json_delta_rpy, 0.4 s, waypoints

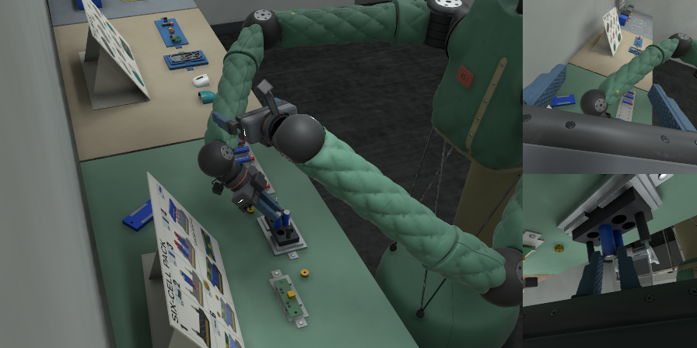R 786 20 862, -56 43 -71, -61 -79 1, 20. L 886 44 1214, 7 -96 -25, -100 -8 1, 110. Base. Camera 1331 958 1886, -36 -68 -64, -89 46 2

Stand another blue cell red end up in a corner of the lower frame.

{"right": {"position": {"x": 0.1, "y": -10.0, "z": 27.2}, "rotation": {"roll": 0.0, "pitch": -1.0, "yaw": 1.5}}, "left": {"position": {"x": 0.2, "y": 0.0, "z": -0.2}, "rotation": {"roll": 0.1, "pitch": 0.0, "yaw": 0.0}}}
